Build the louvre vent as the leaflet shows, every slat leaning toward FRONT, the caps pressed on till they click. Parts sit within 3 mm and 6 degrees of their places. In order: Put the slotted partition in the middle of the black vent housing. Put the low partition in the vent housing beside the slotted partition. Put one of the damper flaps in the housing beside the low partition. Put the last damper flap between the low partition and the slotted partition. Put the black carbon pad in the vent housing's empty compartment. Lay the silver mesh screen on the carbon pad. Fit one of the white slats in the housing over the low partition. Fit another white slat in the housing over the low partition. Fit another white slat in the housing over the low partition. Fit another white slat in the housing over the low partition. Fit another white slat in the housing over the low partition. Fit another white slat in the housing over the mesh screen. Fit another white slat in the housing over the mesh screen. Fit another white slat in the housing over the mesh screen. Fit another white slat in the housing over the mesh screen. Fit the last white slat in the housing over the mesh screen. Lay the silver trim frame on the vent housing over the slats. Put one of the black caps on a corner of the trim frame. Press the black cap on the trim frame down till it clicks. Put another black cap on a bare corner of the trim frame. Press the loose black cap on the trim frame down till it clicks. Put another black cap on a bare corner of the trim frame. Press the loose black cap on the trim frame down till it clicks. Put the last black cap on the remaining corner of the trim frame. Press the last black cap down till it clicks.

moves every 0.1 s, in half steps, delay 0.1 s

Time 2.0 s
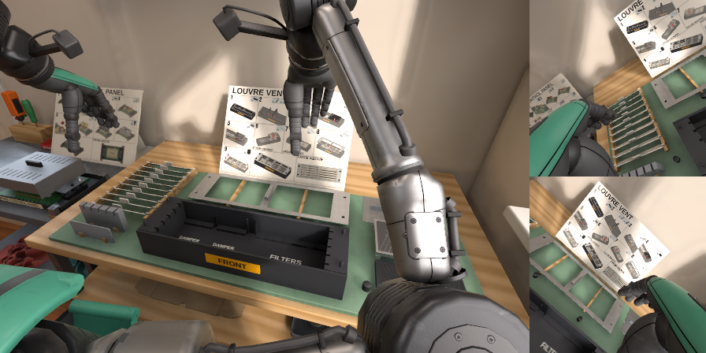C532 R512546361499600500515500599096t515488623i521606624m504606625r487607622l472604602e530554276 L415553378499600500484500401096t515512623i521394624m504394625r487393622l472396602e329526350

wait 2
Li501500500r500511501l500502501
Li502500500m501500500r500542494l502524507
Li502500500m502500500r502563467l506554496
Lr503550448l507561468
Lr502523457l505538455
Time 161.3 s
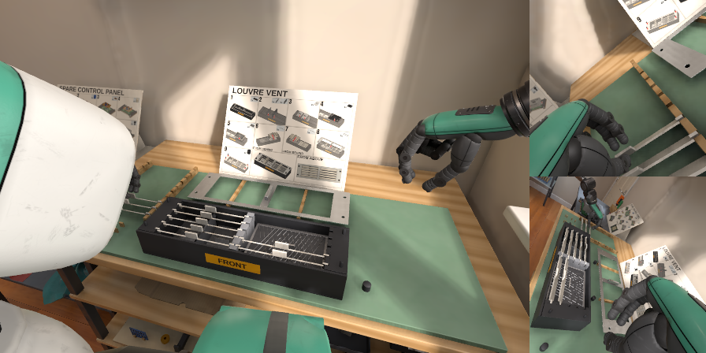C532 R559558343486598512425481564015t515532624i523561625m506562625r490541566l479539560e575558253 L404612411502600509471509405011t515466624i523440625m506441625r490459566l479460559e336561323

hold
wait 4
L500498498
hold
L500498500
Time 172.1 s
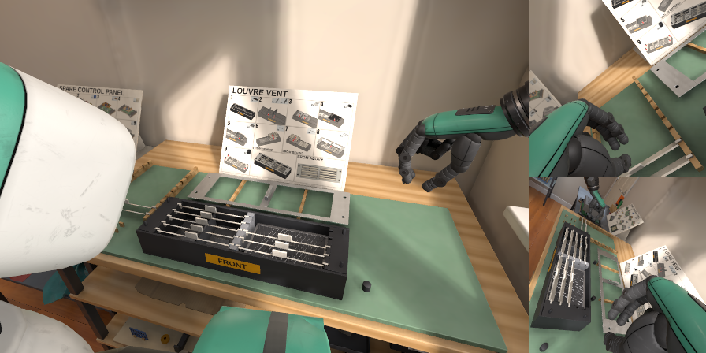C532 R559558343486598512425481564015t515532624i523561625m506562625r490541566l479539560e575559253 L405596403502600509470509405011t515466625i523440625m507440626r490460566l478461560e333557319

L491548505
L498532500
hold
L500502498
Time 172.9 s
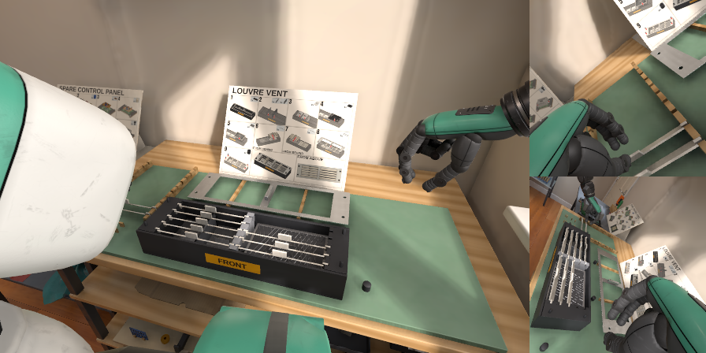C532 R559558343486598512425481564015t515532624i523561625m506562625r490541566l479539560e575559253 L402606404502600509470509405011t515466625i523440625m507440626r490460566l478461560e332560317

L500528500
L500526500
L500520502
L500512502
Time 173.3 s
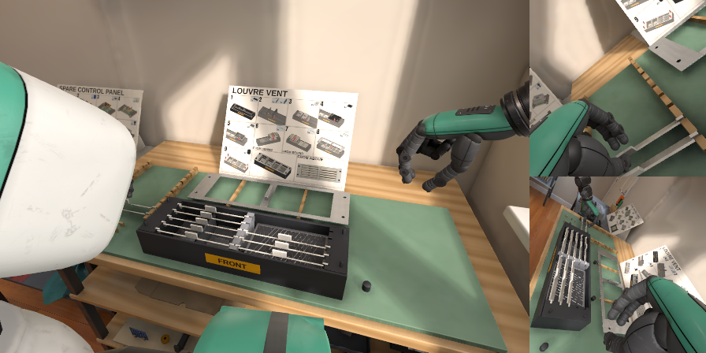C532 R559558343486598512425481564015t515532624i523561625m506562625r490541566l479539560e575559253 L402612404502600510471510405011t515466625i523440625m507440626r490460566l478461560e332561317

hold
hold
L500500498
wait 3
Lt500494500i500505500m500506500
hold
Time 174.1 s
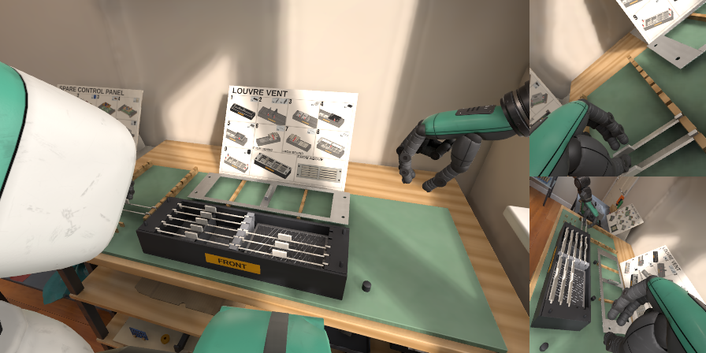C532 R559558343486598512425481564015t515532624i523561625m506562625r490541566l479539560e575559253 L402613404502599510471510405011t515466625i523440625m507440626r490460566l478461560e332562317

Lt500494500i500505500m500506500
Lt500494500i500506500m500505500
L500498500t500496499i500502500m499503499
Lt501491496i499503498m499504497r500500499l500500499
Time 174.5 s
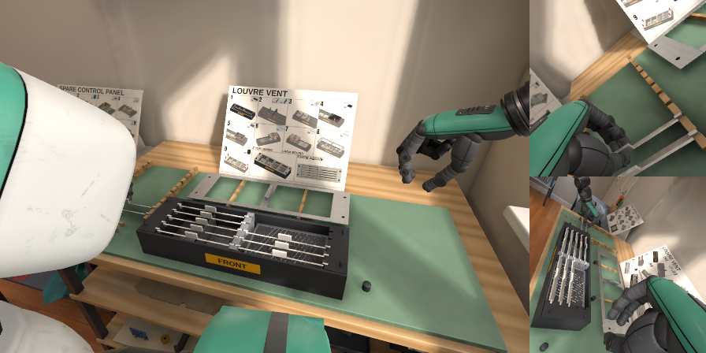C532 R559558343486598512425481564015t515532624i523561625m506562625r490541566l479539560e575559253 L402613404502599510471510405001t515462625i524445626m507446626r490460566l478461560e332562317

L500490500t501485494i499505497m499506496r500500497l501500497e500490500
L500476500t502484494i499506497m499507496
L500458500r500500497l501499497
L500442498r500500497l501500498
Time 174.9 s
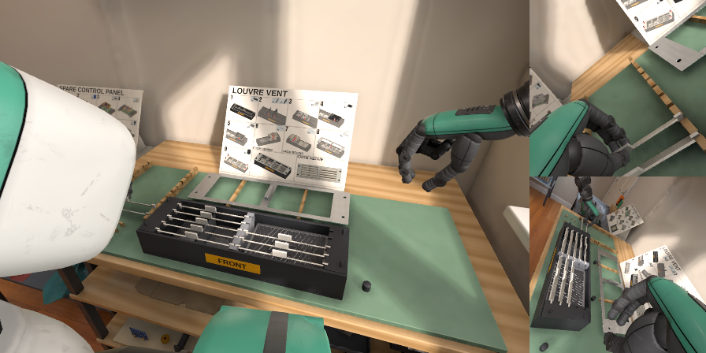C532 R559558343486598512425481564015t515532624i523561625m506562625r490541566l479539560e575558253 L402610404502599510471510405000t515461624i524446625m506446625r490460563l479461557e332560317

L509426495l500500498
L525414488r500500497l500500498
L550424481498502500500
L577454471r500499497l500499498e527474532
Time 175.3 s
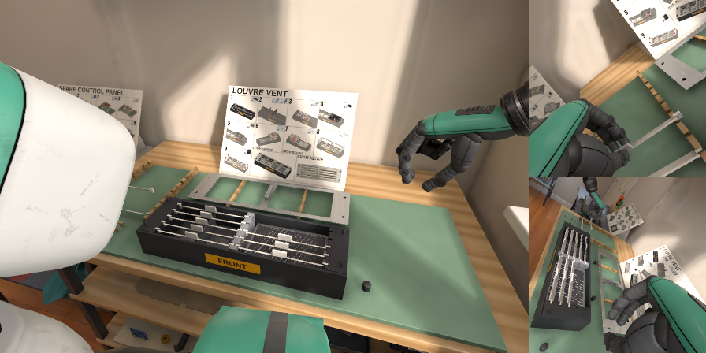C532 R559558343486598512425481564015t515532624i523561625m506562625r490541566l479539560e575558253 L404596403502599510471510405000t515460624i524446625m506446625r491460560l479460555e333557318

L596480464
L601494459
L603500459t501486495r499499499l500499498
L601500461e556480548
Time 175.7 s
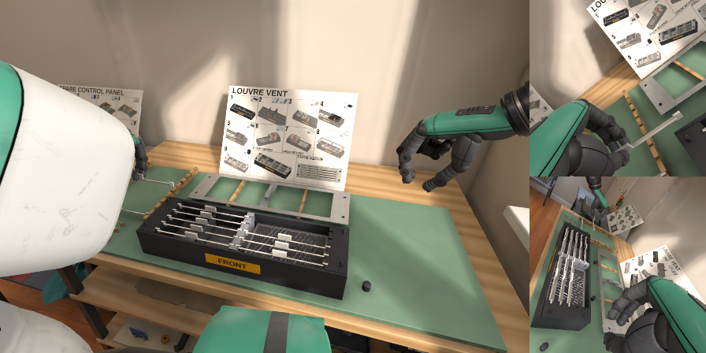C532 R559558343486598512425481564015t515532624i523561625m506562625r490541566l479539560e575558253 L423589396502600509471510405000t515460624i524446625m506446625r491459558l479459553e340553326

L603500459
L601500459r500499499
L603500459
L601500461e585482542
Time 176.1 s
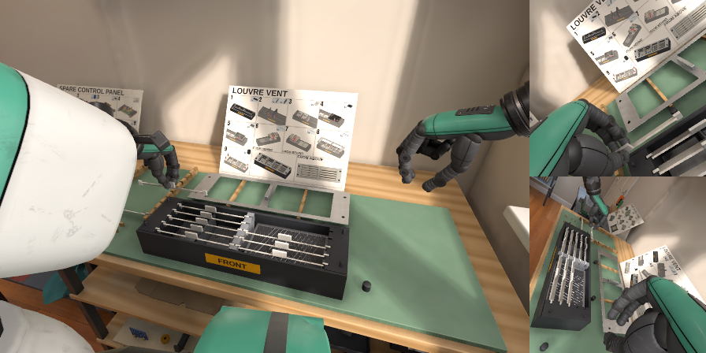C532 R559558343486598512425481564015t515532624i523561625m506562625r490541566l479539560e575559253 L445589387503600509471510405000t515460624i524446625m506446625r490458557l478459551e353549337

L601500461e588478536
L603500459
L603500459
L601500459
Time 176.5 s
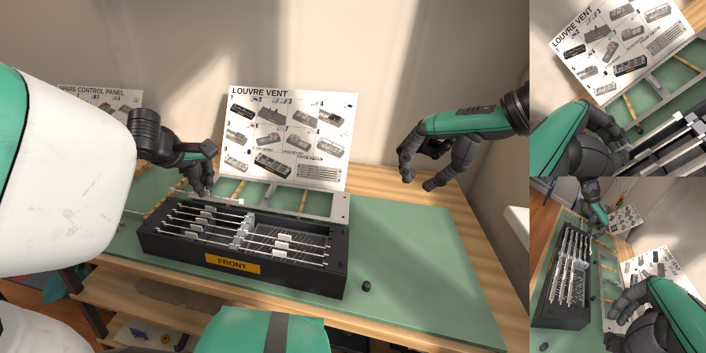C532 R559558343486598512425481564015t515532624i523561625m506562625r490541566l479539560e575559253 L467589379503600509470510405000t515460624i524446625m506446625r490458556l478459551e372546345

L601500459502502500500e600486509
L601500459
L599498459
L593500462500500500500
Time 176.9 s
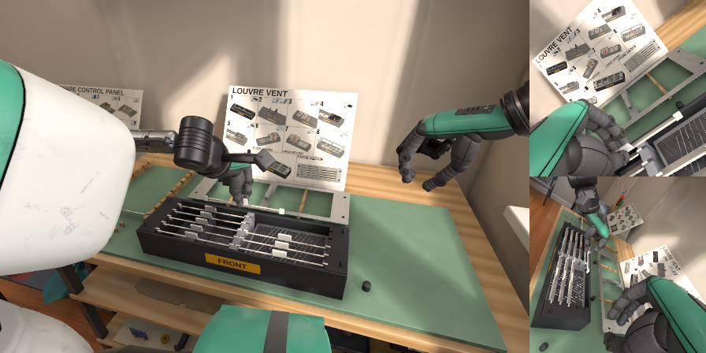C532 R559558343486598512425481564015t515532624i523561625m506562625r490541566l479539560e575558253 L489589370503599510470510405000t515460624i524446625m506446625r490458556l478459551e394544347

L584504467i498507498m500507497r500499500
L571510471e570498484
L549518479e549500487
L525526490e526514496
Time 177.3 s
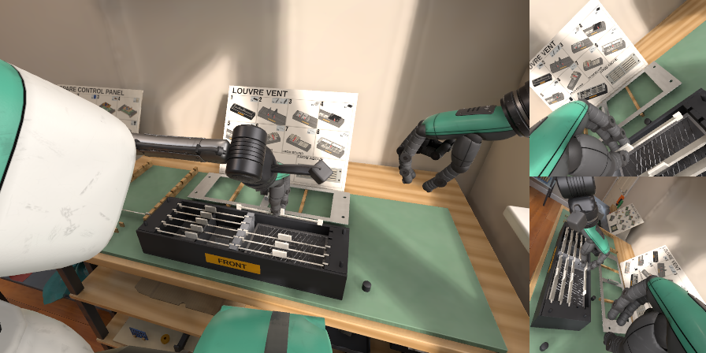C532 R559558343486598512425481564015t515532624i523561625m506562625r490541566l479539560e575558253 L507591362502600510470510405000t515460624i523446626m506446625r490457556l478459551e413544344

L508522497e508514501
L500512500e502508502
Le500500500
hold
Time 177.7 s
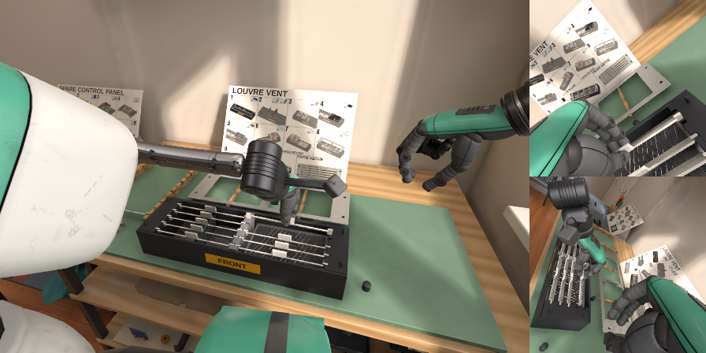C532 R559558343486598512425481564015t515532624i523561625m506562625r490541566l479539560e575559253 L510595361503599510470510405000t515460624i523446626m506446626r490457556l478459551e416546344

hold
L498506498502500498500
L498512498503500495500
L498512500501500496500
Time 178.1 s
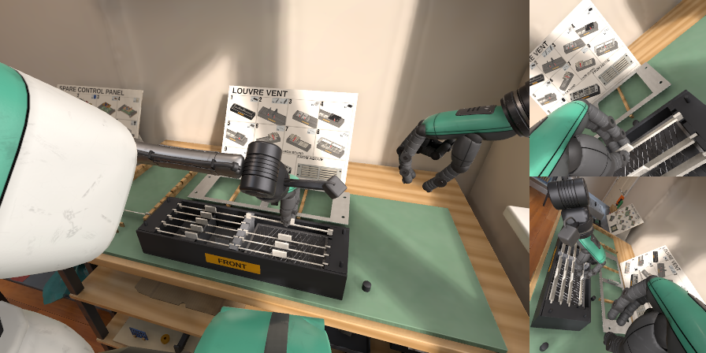C532 R559558343486598512425481564015t515532624i523561625m506562625r490541566l479539560e575559253 L510595361503599510470511405000t515460624i523446626m506446626r490457556l478459551e416546344

L498508500
hold
L500500500
hold
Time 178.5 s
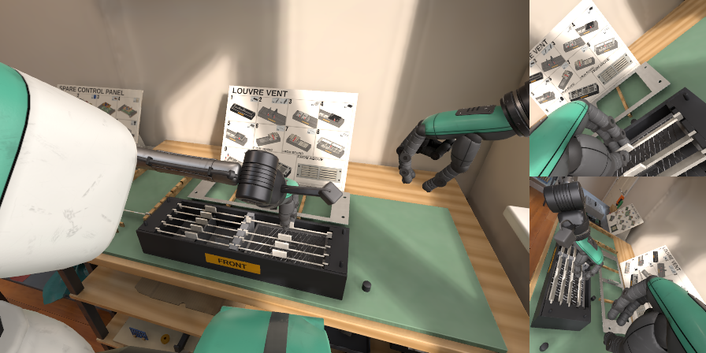C532 R559558343486598512425481564015t515532624i523561625m506562625r490541566l479539560e575559253 L510597361505599511470512405000t515460624i523446626m506446626r490457556l478459551e415547344

hold
L500504498
L500508498
L500510500
L500512500e500514502
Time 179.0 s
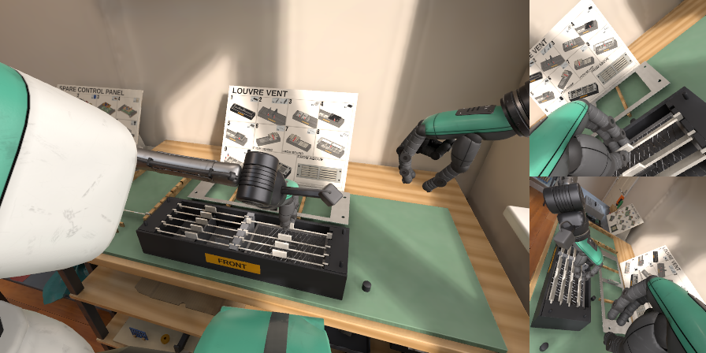C532 R559558343486598512425481564015t515532624i523561625m506562625r490541566l479539560e575559253 L510598361505599511470512405000t515460624i523446626m506446626r490457556l478459551e415548344

L500514500e501524504
L500514500e501524504
Le500514502
L500502500
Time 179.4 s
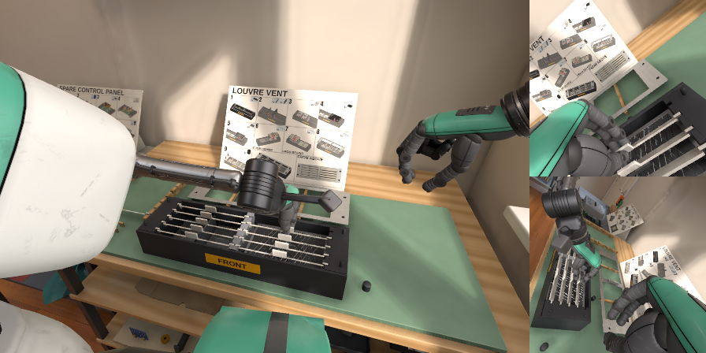C532 R559558343486598512425481564015t515532624i523561625m506562625r490541566l479539560e575559253 L510601361505599511470512405000t515460624i523446626m506446626r490457556l478459551e415552345

hold
hold
Lt501489496i499506497m500505497
Lt500496499i500502499m500502499
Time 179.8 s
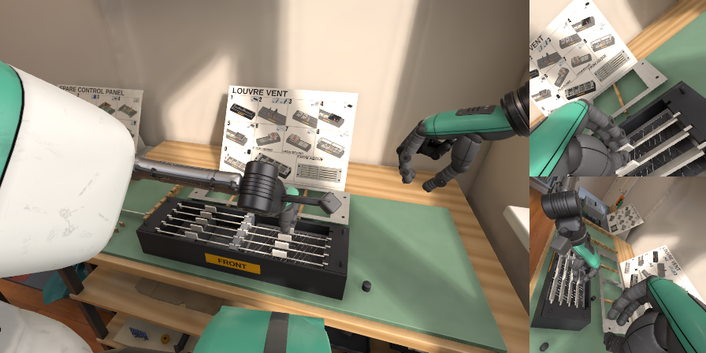C532 R559558343486598512425481564015t515532624i523561625m506562625r490541566l479539560e575558253 L510602361505599511470512405000t515461624i523446626m506446625r490457556l478459551e415552345

Lt500501500i500499500m500499500
Lt500501500i500498500m500499500
Lt500502500i500498500m500498500
Lt500502500i500497500m500497500
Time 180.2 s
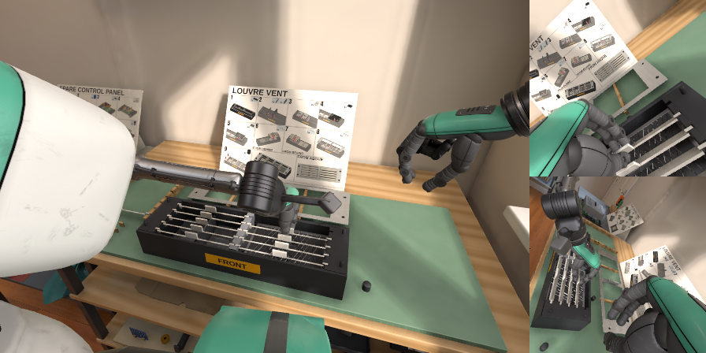C532 R559558343486598512425481564015t515532624i523561625m506562625r490541566l479539560e575558253 L510602361505599511470512405003t515463625i523445625m506445626r490457556l478459551e415552345

Lt500504500i500496500m500495500r500501501l500501501
Lt500505500r500502504l501503503
Lt500505500m500498500r500501503l500502505
Lt500505500r500501507
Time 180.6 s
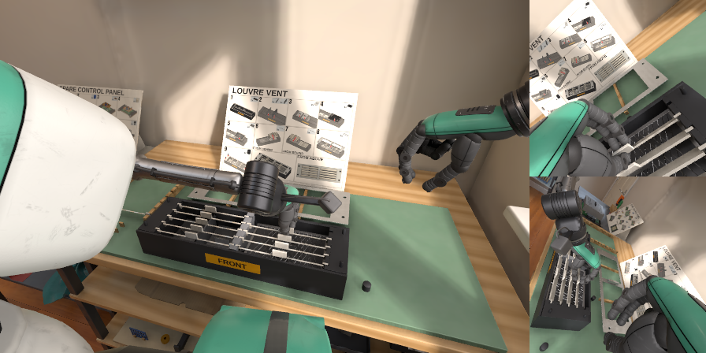C532 R559558343486598512425481564015t515532624i523561625m506562625r490541566l479539560e575558253 L510602361505599511470512405008t515464624i523441625m506440626r490459559l479461553e415552345

L498498498t500506500l500500502
L497484496l501500502
L495470497r500500502
L480460503t500505501r500500502l500500502
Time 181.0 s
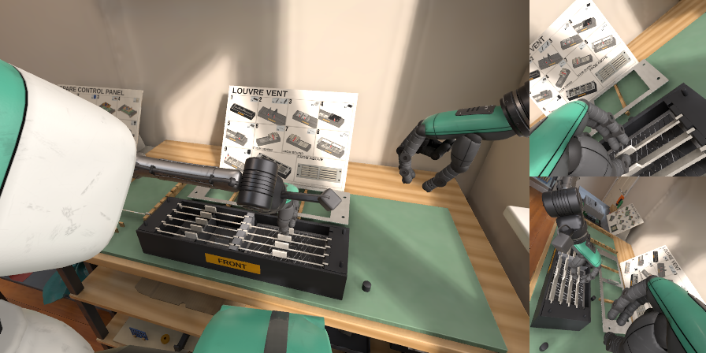C532 R559558343486598512425481564015t515532624i523561625m506562625r490541566l479539560e575558253 L510599361505599511470512405012t515468624i523440625m506440626r490459564l479461557e415552345

L458458514t500500501l500500502
L427472525t500497501
L406488532t500496500l500500502e407492514
L394498534l500500501
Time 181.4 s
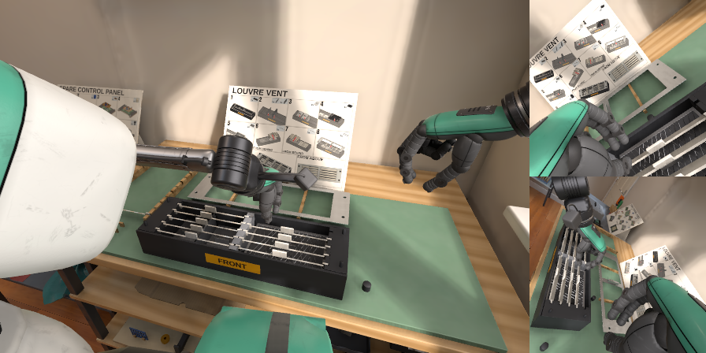C532 R559558343485598512426481564015t515532624i523561625m506562625r490541566l479539560e575558253 L499593365505599511470512405013t515468625i524440625m506440626r490459566l479461559e406549347

L392498534498500502500
L392500534
L394500536e395506485
L394500536e398506477
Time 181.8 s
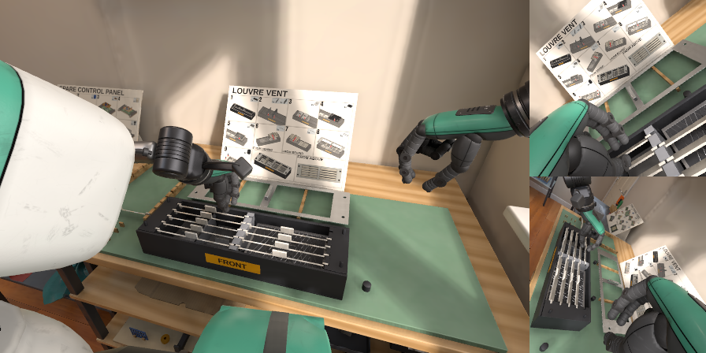C532 R559558343485598512426481564015t515532624i523561625m506562625r490541566l479539560e575558253 L476593372505599511470512405011t515466624i524440625m506440626r490459566l478461560e383550348

L392498536e398508469
L392498534e405510461
L392498534e410512455
L394498534e413512448
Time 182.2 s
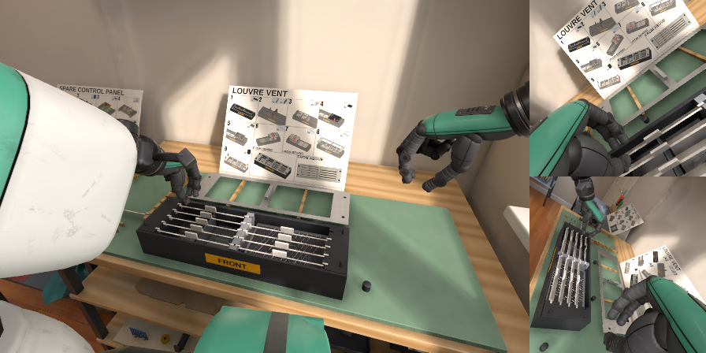C532 R559558343485598512425481564015t515532624i523561625m506562625r490541566l479539560e575559253 L453593380504599511470512405011t515466624i524440625m506440626r490459566l478461560e360552341

L394500536498498500500e421512445
L392500536e429512442
L392498536
L394498534
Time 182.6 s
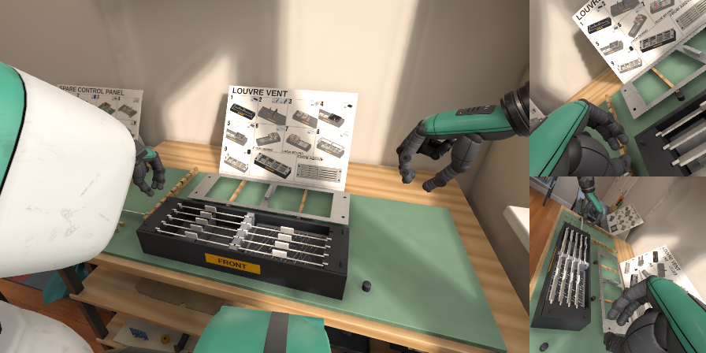C532 R559558343485598512425481564015t515532624i523561625m506562625r490541566l479539560e575558253 L430593388504599510471511405011t515466624i523440625m506440626r490459566l478461560e343555330

L394500534
L400508533
L409520530500500502500
L434538522
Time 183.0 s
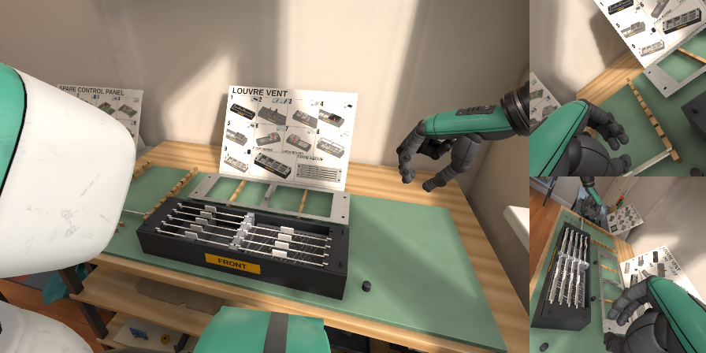C532 R559558343486598512425481564015t515532624i523561625m506562625r490541566l479539560e575559253 L408594395503599510471510405011t515466624i523440625m506440626r490459566l478461560e332558317

L460550514
L483550507
L494540503
L500522500
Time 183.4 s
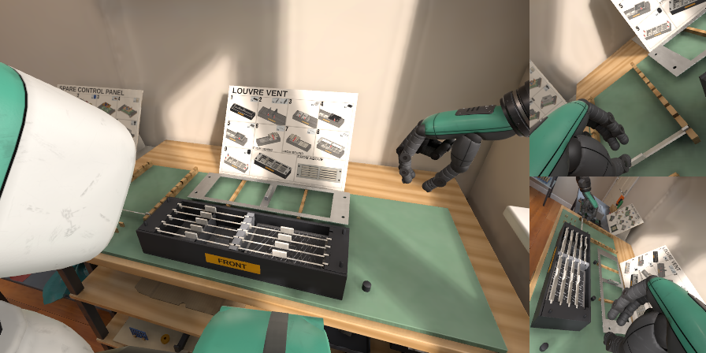C532 R559558343486598512425481564015t515532624i523561625m506562625r490541566l479539560e575559253 L400604398503600510470510405011t515466624i523440625m506440626r490459566l478461560e329561312

hold
hold
hold
L498510500
L498522500e502496502
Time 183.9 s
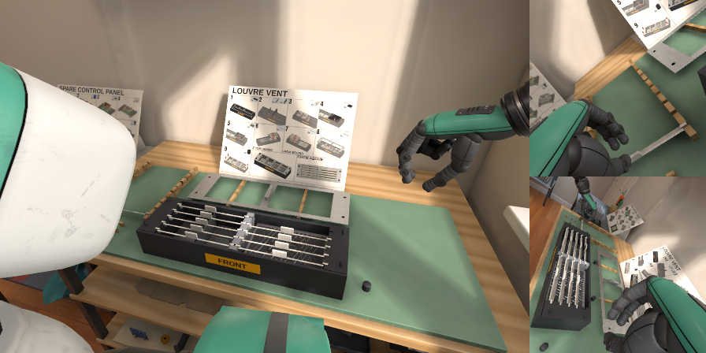C532 R559558343486598512425481564015t515532624i523561625m506562625r490541566l479539560e575559253 L400606398503599510471510405011t515466624i523440625m506440626r490459566l478461560e329562312

L498528500
L500524502
L500522500
L500514500
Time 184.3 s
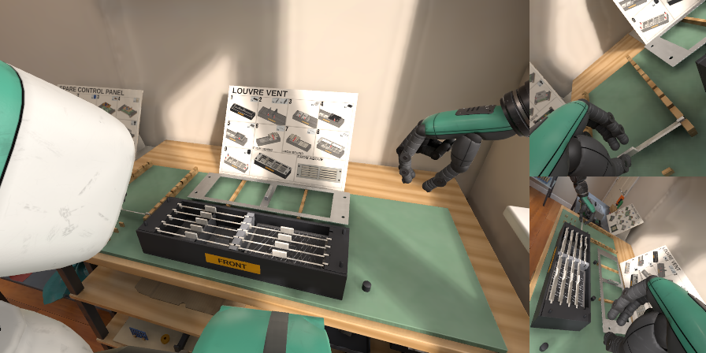C532 R559558343486598512425481564015t515532624i523561625m506562625r490541566l479539560e575558253 L400611398503599510471510405011t515466624i523440625m506440626r490459566l478461560e329562312

hold
hold
hold
Lt500495500i500505500m500506500
hold
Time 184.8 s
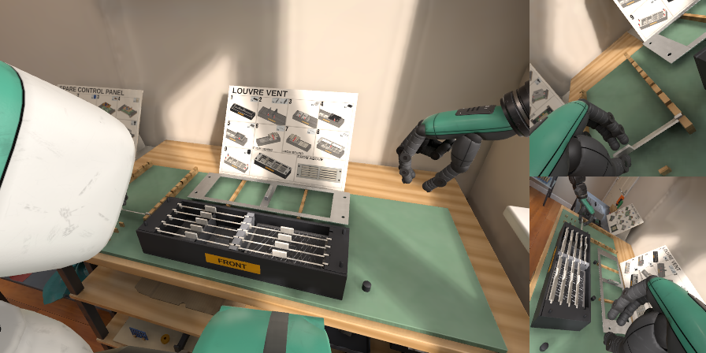C532 R559558343486598512425481564015t515532624i523561625m506562625r490541566l479539560e575558253 L400613398503599510470510405011t515466624i523440625m506440626r490459566l478461560e329562312

Li500505500m500506500
Lt500496500i500505500m500505500
Lt500497499i500501499m500502499
L500498500t501491497i499503498m499503497r500500498l501500498
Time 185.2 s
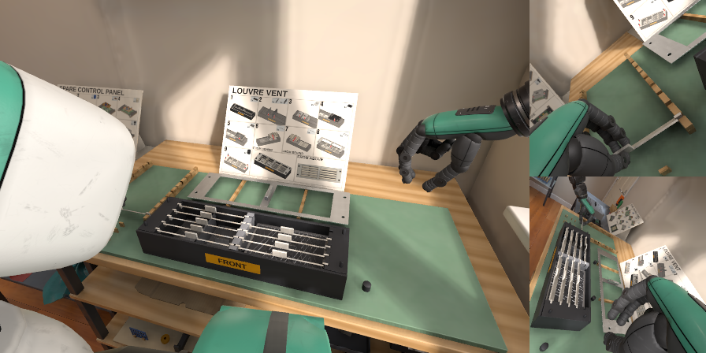C532 R559558343486598512425481564015t515532624i523561625m506562625r490541566l479539560e575558253 L400613398503599510470510405002t515463625i524446626m507446626r490459566l478461560e329562312

L500490500t501486494i499504497m499505496r500500497
L500476500t501486495i499506498m499507497l501500497
L500460498m500507497r500500497
L502442498r500500497l501500497
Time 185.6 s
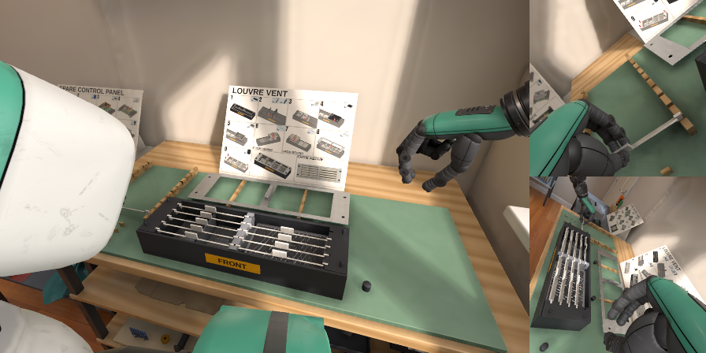C532 R559558343486598512425481564015t515532624i523561625m506562625r490541566l479539560e575558253 L400610398503599510471510405000t515460624i524446625m506446625r490460564l479461557e329562312

L510426497
L525414492r500500497l500500498
L550426484l500500498
L579456476e531476544
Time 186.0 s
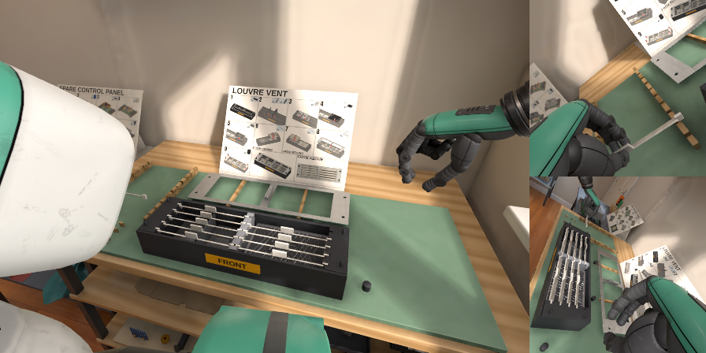C532 R559558343486598512425481564015t515532624i523561625m506562625r490541566l479539560e575558253 L402596397503599510471510405000t515461624i524446625m507446625r491460561l480461554e329559313

L599482473r499499497l500499498
L605494472
L607498470
L605500470
